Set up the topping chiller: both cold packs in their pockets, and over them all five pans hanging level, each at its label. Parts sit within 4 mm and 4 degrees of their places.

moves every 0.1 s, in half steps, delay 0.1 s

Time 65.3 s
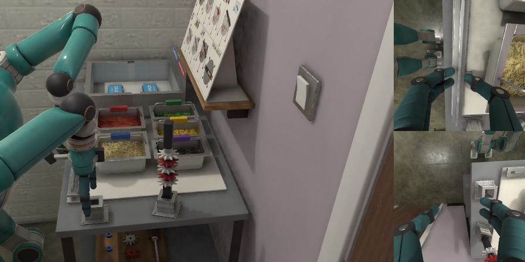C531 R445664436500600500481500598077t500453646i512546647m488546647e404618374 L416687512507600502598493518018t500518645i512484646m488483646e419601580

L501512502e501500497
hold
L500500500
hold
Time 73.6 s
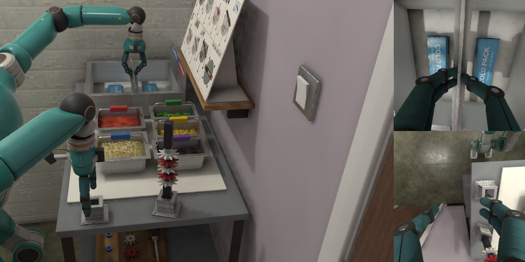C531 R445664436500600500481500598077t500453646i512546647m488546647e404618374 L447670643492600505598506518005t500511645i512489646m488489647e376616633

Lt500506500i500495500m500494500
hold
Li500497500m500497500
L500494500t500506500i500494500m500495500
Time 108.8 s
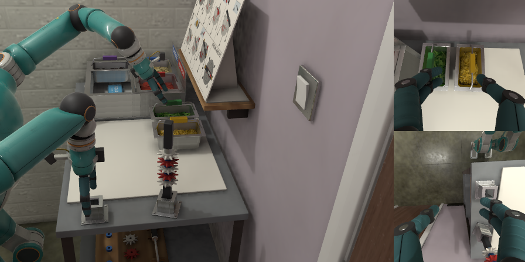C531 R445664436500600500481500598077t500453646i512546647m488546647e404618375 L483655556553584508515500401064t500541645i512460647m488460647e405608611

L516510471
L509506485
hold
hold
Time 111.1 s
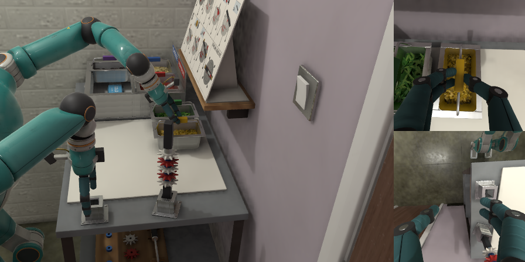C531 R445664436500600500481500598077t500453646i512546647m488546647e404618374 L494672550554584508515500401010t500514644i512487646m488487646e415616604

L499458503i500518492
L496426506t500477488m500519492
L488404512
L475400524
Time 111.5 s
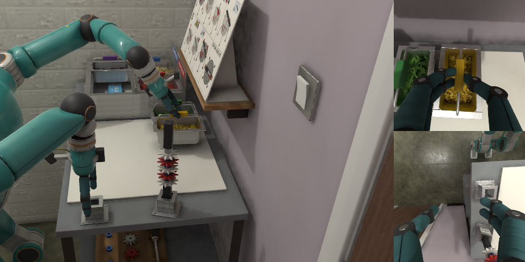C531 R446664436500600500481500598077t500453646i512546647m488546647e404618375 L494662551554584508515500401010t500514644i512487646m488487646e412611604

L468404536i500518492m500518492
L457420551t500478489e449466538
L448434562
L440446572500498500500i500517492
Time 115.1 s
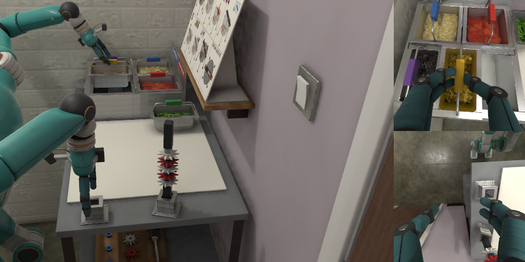C531 R446664436500600500481500598077t500453646i512546647m488546647e404618375 L421659638553584513520502402010t500514644i512487646m488487646e318631633

L500518500
L502512499
L502506499
hold
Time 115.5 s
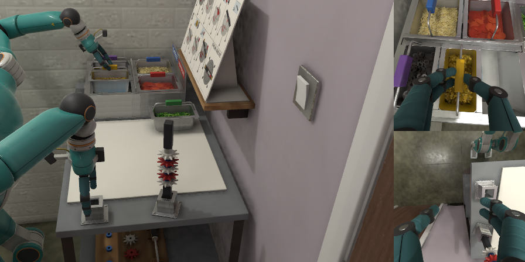C531 R445664436500600500481500598077t500453646i512546647m488546647e404618375 L422663638553584513520502402010t500514644i512487646m488487646e317631633

hold
Lt500489496i500509497m500509497
Lt500499500i500501500m500501500
L500498500t500501500i500499500m500499500
Lt500502500i500497500m500497500
Lt500503499i500496499m500496499
Lt500507500i500492500m500492500
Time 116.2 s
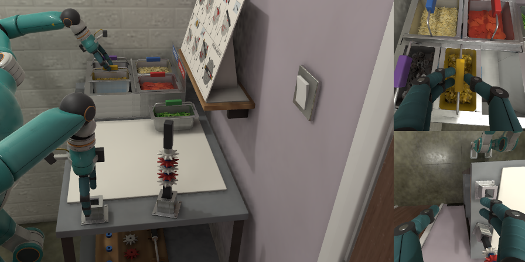C531 R445664436500600500481500598077t500453646i512546647m488546647e404618374 L422663638553584513520502402015t500517645i512484647m488484647e317631633

Lt500507500m500493500
hold
hold
L500482500t500507500i500493500m500493500
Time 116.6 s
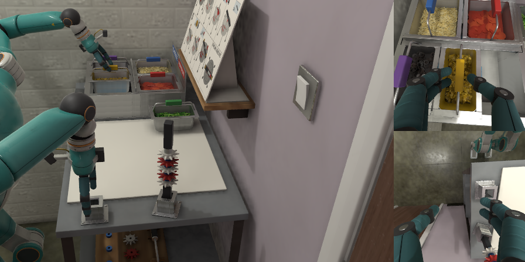C531 R445664436500600500481500598077t500453646i512546647m488546647e404618375 L422663638553584513520502402029t500523645i512477647m488477647e317631633

L505464496t500515500i500485500m500485500
L526458475t500516500i500484500m500484500
L551460452
L566470436
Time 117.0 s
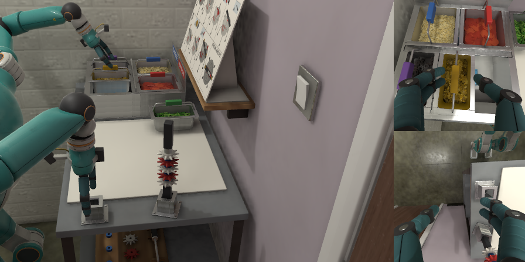C531 R445664436500600500481500598077t500453646i512546647m488546647e404618375 L427654633553584513520502402059t500539645i512463647m488462647e325627636

L573480431500502500500
L575486428
L575490428499502498500
L577494427
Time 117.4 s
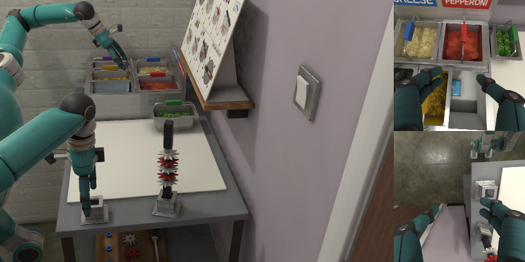C531 R445664436500600500481500598077t500453646i512546647m488546647e404618375 L441651620553584512519502402063t500541645i512461647m488460647e339621638

L576496430
L575498428497502499500e596470484
L575500428e593468477
L575502428e592472471
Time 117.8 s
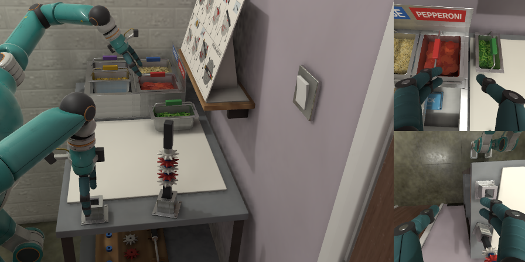C531 R445664436500600500481500598077t500453646i512546647m488546647e404618375 L460651602554584510518501402063t500541645i512461647m488460647e365613635

L575510428e594480466
L574516429e590484461
L571520432499502498500
L556520447
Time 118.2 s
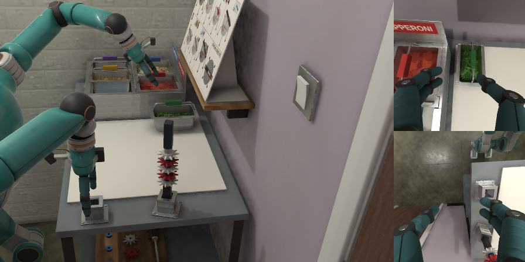C531 R445664436500600500481500598077t500453646i512546647m488546647e404618375 L476654587554584510518500402063t500541645i512461647m488460647e385610627

L540520461
L523514477
L512508488
L505504496
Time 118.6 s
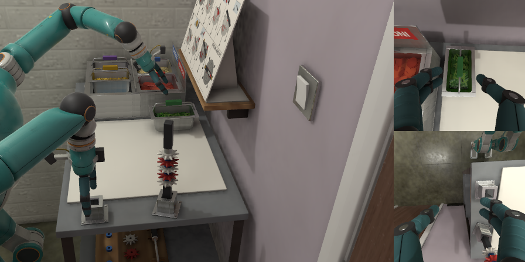C531 R445664436500600500481500598077t500453646i512546647m488546647e404618375 L482657581554584510517500401063t500541645i512461647m488460647e392610623

hold
hold
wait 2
L507514501t500492500i500508500m500508500
L514530503t500488500i500512500m500512500
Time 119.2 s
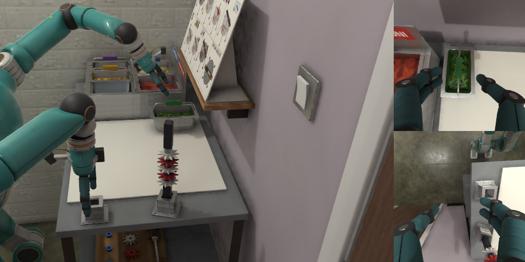C531 R445664436500600500481500598077t500453646i512546647m488546647e404618374 L482658581554583509517500401063t500541645i512461647m488460647e392611623

L522544506499500503500t500488500i500512500m500512500
L524552505t500488500i500512500m500512500
L521550504t500489500i500512500m500513500
L517538504t500489500i500512500m500513500
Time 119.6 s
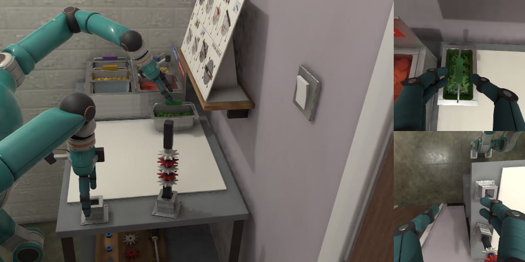C531 R445664436500600500481500598077t500453646i512546647m488546647e404618374 L486666582553584509517500401038t500528645i512473647m488473647e395614623

L512524502t500489500i500513500m500513500
L507514501t500496499i500504499m500504499
Lt500486495i500511496m500511496
Lt500478489i500518492m500518492
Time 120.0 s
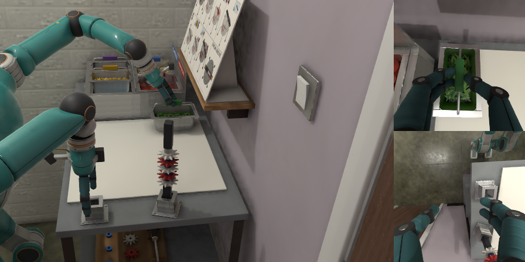C531 R445664436500600500481500598077t500453646i512546647m488546647e404618375 L489672582553584509517500401014t500516645i512485647m488485647e398616622

Lt500474486i500521490m500521490
Lt500474486i500522490m500522490
hold
L500500500500498500500
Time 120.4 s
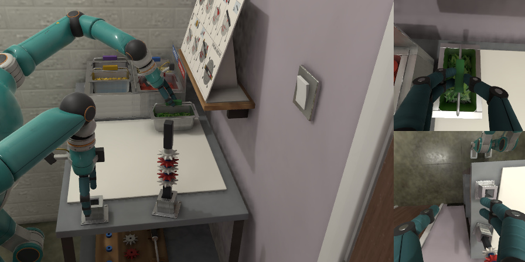C531 R445664436500600500481500598077t500453646i512546647m488546647e404618374 L489672582553584509517500401010t500514644i512487646m488487646e398616622

Li500521491
hold
L498496501
L492482501e490486502
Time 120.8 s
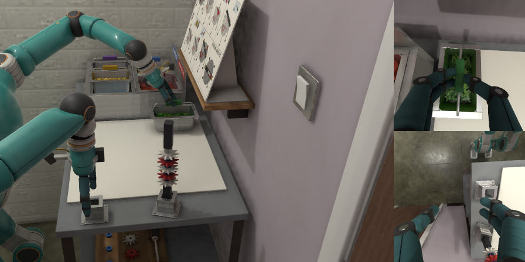C531 R445664436500600500481500598077t500453646i512546647m488546647e404618374 L489672582553584509518500402010t500514644i512487646m488487646e398616622

L481462502t500476487i500520491m500520491e482476504
L460436502
L439424505
L428416510
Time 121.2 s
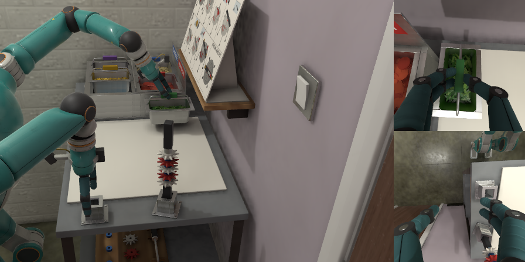C531 R446664436500600500481500598077t500453646i512546647m488546647e404618374 L481661583553584510518500402010t500514644i512487646m488487646e391611625

L422418512
L419426520t500477488i500519491
L414434529
L408448540
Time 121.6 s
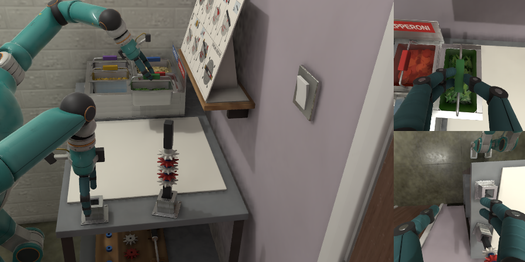C531 R446664436500600500481500598077t500453646i512546647m488546647e404618374 L464645587554584510518500402010t500514644i512487646m488487646e376609630

L405462548
L407478556
L409488562
L412496564
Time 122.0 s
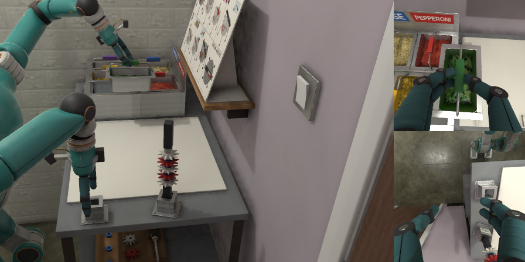C531 R445664436500600500481500598077t500453646i512546647m488546647e404618374 L446640597554584510518500402010t500514644i512487646m488487646e361612635

L416502563
L429504553
L447506538e444534501
L470506522501500502500e470526502
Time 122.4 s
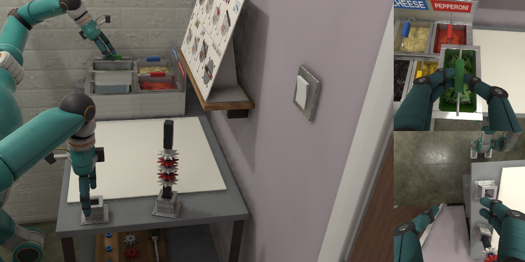C531 R445664436500600500481500598077t500453646i512546647m488546647e404618374 L429640610553584510518500402010t500514644i512487646m488487646e337622638

L487506510
hold
hold
hold
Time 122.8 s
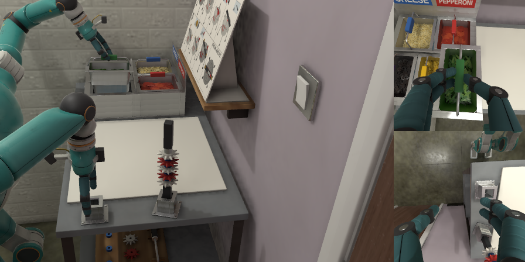C531 R445664436500600500481500598077t500453646i512546647m488546647e404618374 L427641611553584510518500402010t500514644i512487646m488487646e336624638

hold
hold
L499514498502498499500
L498534496504498498500
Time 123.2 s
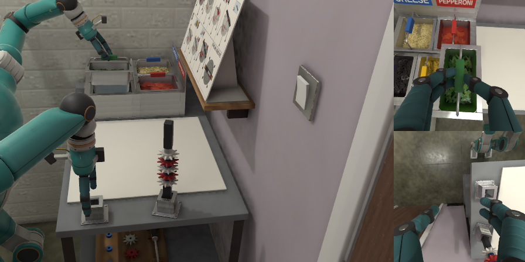C531 R445664436500600500481500598077t500453646i512546647m488546647e404618374 L427642611553584511519501402010t500514644i512487646m488487646e336624638

L498552496504498498500
L498558496
L497558497502498499500
L495552498
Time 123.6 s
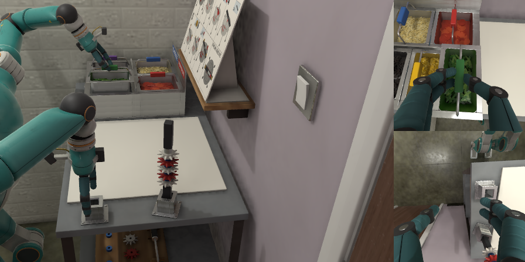C531 R445664436500600500481500598077t500453646i512546647m488546647e404618374 L427655611553584513520503402010t500514644i512487646m488487646e331626637

L497540499
L500530500
L503520501
L504512500
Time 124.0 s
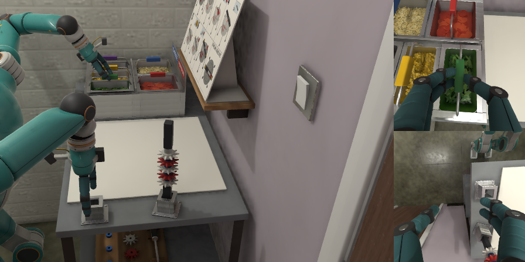C531 R445664436500600500481500598077t500453646i512546647m488546647e404618374 L427662611553583513520503402010t500514644i512487646m488487646e329626637

L502506499
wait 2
Lt500488495i500510496m500510496
L500498500t500499500i500501500m500501500
Lt500501500i500499500m500499500
Lt500503500i500497500m500497500
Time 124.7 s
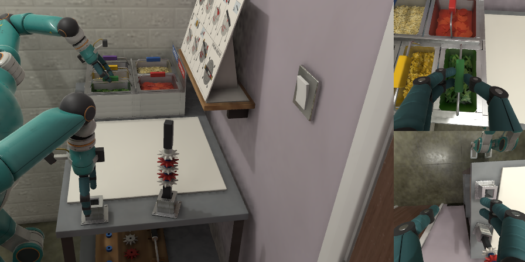C531 R445664436500600500481500598077t500453646i512546647m488546647e404618374 L427663611553583513520503402012t500515645i512486647m488486647e329626637

Lt500503499i500497499m500497499
Lt500507500i500492500m500492500
Li500493500m500493500
Lt500503501i500497500m500497500
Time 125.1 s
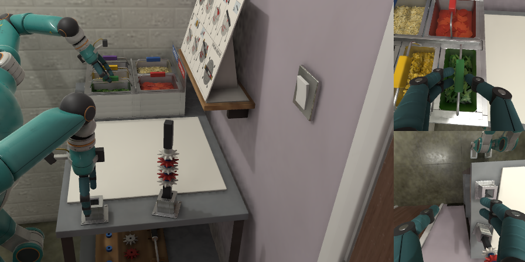C531 R445664436500600500481500598077t500453646i512546647m488546647e404618374 L427663611554583513520503402023t500520644i512481646m488481646e330626637

L500488500t500509501i500492500m500491500
L500470500t500516501i500484500m500484500
L497446499499500503500t500520500i500480500m500480500
L496428500499500507500t500515500m500485500e531492506
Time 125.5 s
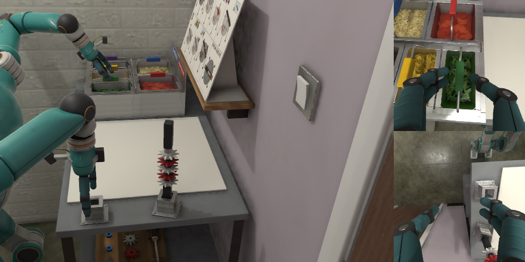C531 R445664436500600500481500598077t500453646i512546647m488546647e404618374 L427658611553583513520503402046t500532646i512469647m488469647e330626637

L488418498498500516500i500491500
L481416497496502526500
L479422496494502531500
L479428496494500531500
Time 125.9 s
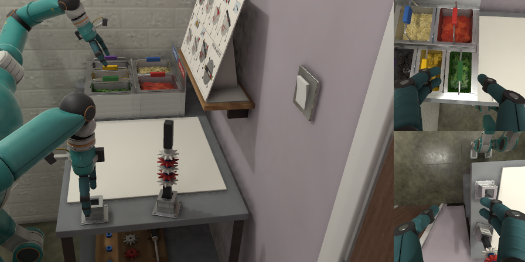C531 R445664436500600500481500598077t500453646i512546647m488546647e404618375 L423639610539592510519503402069t500544646i512457647m488458647e342620638

L483444496496500526500
L488462498497500519500
L494480501
L497492499
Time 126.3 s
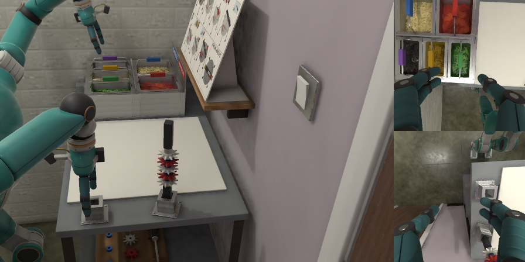C531 R445664436500600500481500598077t500453646i512546647m488546647e404618374 L420630609526596508519503402069t500544646i512457647m488458647e350615637

L498498501501500502500
L500500500
hold
hold
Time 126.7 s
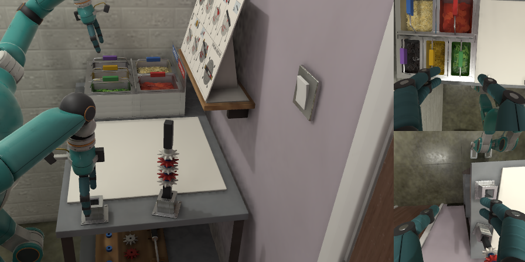C531 R445664436500600500481500598077t500453646i512546647m488546647e404618374 L420630609525597508519503402069t500544646i512457647m488458647e350614637

hold
hold
hold
hold
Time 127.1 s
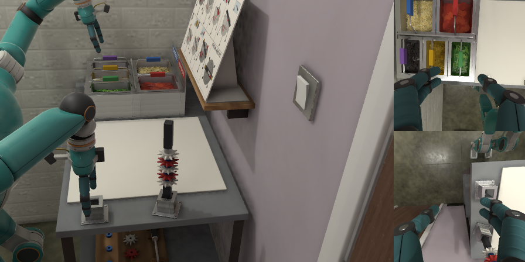C531 R445664436500600500481500598077t500453646i512546647m488546647e404618374 L420630609525597508519503402069t500544646i512457647m488458647e350614637

hold
hold
hold
hold
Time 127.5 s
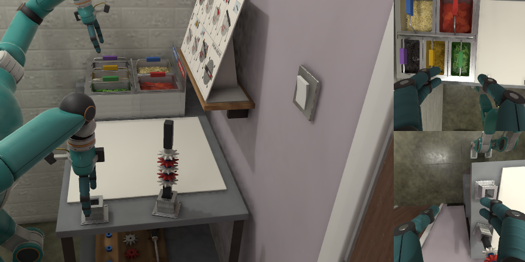C531 R445664436500600500481500598077t500453646i512546647m488546647e404618374 L420630609525597508519503402069t500544646i512457647m488458647e350614637

done
